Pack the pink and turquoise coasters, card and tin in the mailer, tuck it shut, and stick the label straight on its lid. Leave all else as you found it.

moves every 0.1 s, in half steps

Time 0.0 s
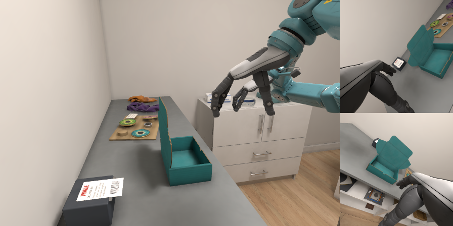C519 R578560431500600500401500512096t515488623i521606624m504606625e636554478 L538535354500600500599500487096t515512623i521394624m504394625e571507280

hold
R500494500 L500494500e497504502
R502482499e504482499 L503480500e493506507
R504466499e510464497 L504466499e493502510
R504452499e510452497 L504452499e496490512
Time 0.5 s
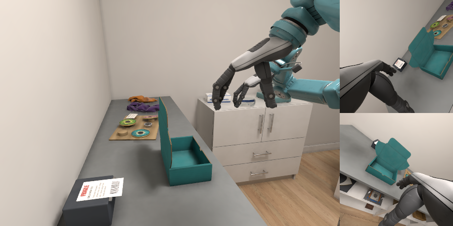C519 R578554431500600500401500512096t515488623i521606624m504606625e636550477 L539530354500600500599500487096t515512623i521394624m504394625e570507281

R502444499501500502500e504450495 L502444499e502482516
R498444501e498454494 L500444500e504478517
R498450501e498456494 L498450501e505478514
R500456500e501460494 L500456500e504480512
R499456498e502460496 L500458500e504480512
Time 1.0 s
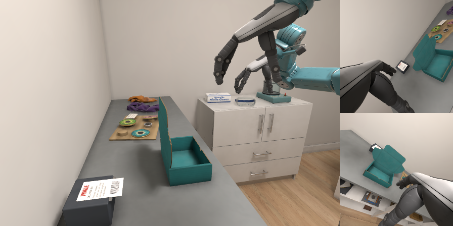C519 R578540431499600500401499512096t515488623i521606624m504606625e637537476 L539516353500600500599500487096t515512623i521394624m504394625e571502285

R497458500e504458495 L498460501e504480512
R498464501499500498500e508460497 L496464501e504484512
R498474501e513466498 L496476501e501492512
Re509482499 Le498508511
R497498500
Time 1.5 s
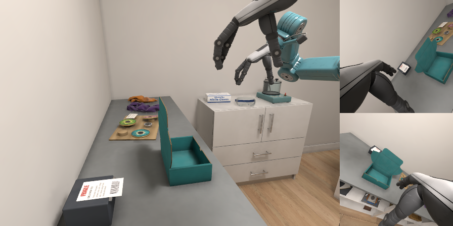C519 R578534431500600500401500512096t515488623i521606624m504606625e639528475 L538509354500600500599500487096t515512623i521394624m504394625e571499289

hold
hold
hold
hold
Rt500497499i500504498m500501499
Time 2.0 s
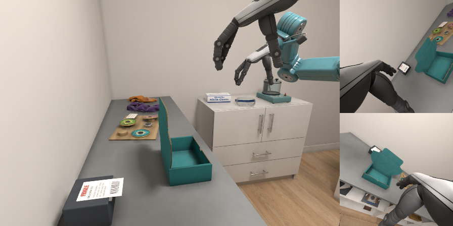C519 R578534431500600500401500512096t515488623i521606624m504606625e638529475 L538509354500600500599500487096t515512623i521394624m504394625e571500289

R500500500t500490495i500512494m500508496
Rt500482489i500519488m500514491
Rt501481486i500520486m500515489
Rt503486488i500514487m500515488
Rt500492493i500508492m500512491
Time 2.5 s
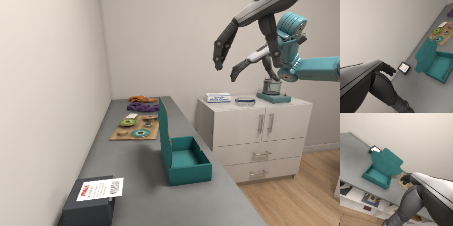C519 R578534431500600500401500512096t517466608i521627609m504626612e638529475 L538509354500600500599500487096t515512623i521394624m504394625e571500289

Rt498497497m500507495
Rt498499499
R500504503t499502501i500497502m500497502 L499502498503500500500t500498501i500502501m500502500
R495530528496498501500t500507506i500492507m500492507 L500516490516504506500t500493501i500507501m500508500
R489558557492498503500t500512510i500488510m500488510 L502534479533508508500t500489501i500511501m500512500e492540413
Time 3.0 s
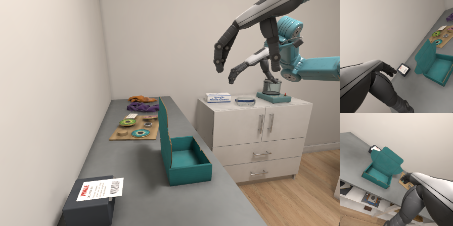C519 R577538435500600498401500512096t515468610i521625612m504625613e643529476 L538512353497600508599504486093t515507624i521400626m504399625e570502286

R487572571491498504500i500488509m500488509 L505542472541512510500t500488500i500513500m500512500e497554392
R487572568492496506500t500508505i500494504m500494504e624378502 L506544471543512509500t500488500i500511500m500512500
R484572570492496506500t500505503i500495503m500495503e581388489 L503546473543512509500t500488500i500511500m500512500
R483574576489496505500t500504502e543436489 L501546474546512509500t500486500i500512500m500512500
R485576579489498505500t501500500i500495502m500497501 L501546474546512509500t500487500i500511500m500512500
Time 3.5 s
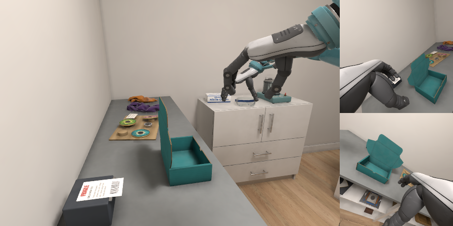C519 R573558454497599489400498508096t515480619i521614619m504614621e668507477 L539523347492588547596520480053t515487624i521419625m504418625e572523259

R487574578492498506500t500493495i500499500m500499500 L503548473544512510500t500489500i500512500m500512500
R487576575492498506500t500498499i500500501 L503548473544510510500t500492500i500505500m500505500
R485578575491496504500t500508503i500498501m500498501 L503548476544510510500t500498500i500505500m500505500
R485578575491496504500t500501500i500501500m500501500 L501532484530508508500t500498500m500503500
R485578575492496506500t500502501i500501500m500501500 L501514494t500497499i500504499
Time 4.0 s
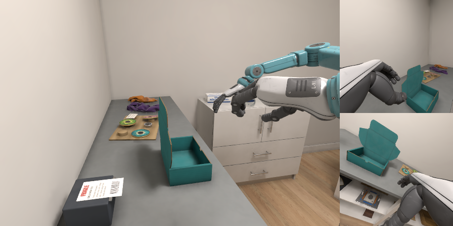C519 R569578474493598480400494506096t515480618i521613620m504613621e666513478 L539533342490566574592535481035t515479624i521429626m504429625e587545241

R486578576493496505500t500506502i500495502m500498501 Lt499500500i500501500
R486576574492496503500t500498499i500499500m500501500 Lt500497500i500503500m500501500
R490552549495498503500t500499500i500499500m500499500 L500500500t501490498i500507499m500504499
R497522520i500504498m500502499 Lt500499500i500499500m499500500
Rm500501500 Lm500499500
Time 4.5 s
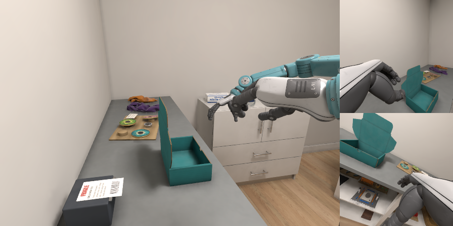C519 R566591486490596475400491504096t515480619i521612620m504613621e660526478 L539533342491567574592535481026t516473624i521432625m504431625e587545241

hold
hold
B501497502
B504490505
B509482509
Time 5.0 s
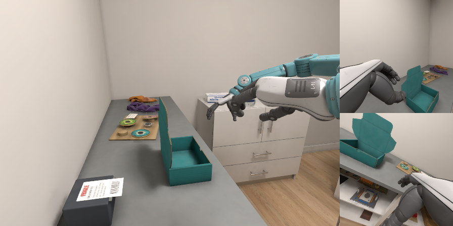C519 R564591487490596476400491503096t515480619i521614619m504614621e658526480 L539533343490566574592535482031t515476624i521430625m504430625e587545242

B513474513
B516467517
B519460521
B522454524
B524449526
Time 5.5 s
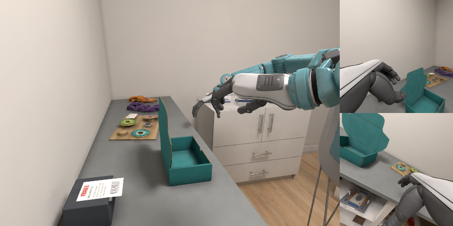C519 R545591502492596475400491496096t515480619i521614619m504614621e641526499 L531533356484566573593535489031t515476624i521430625m504430625e587545257

B526445528
B528442530
R500500500 B529441532
B530440532
B530439532
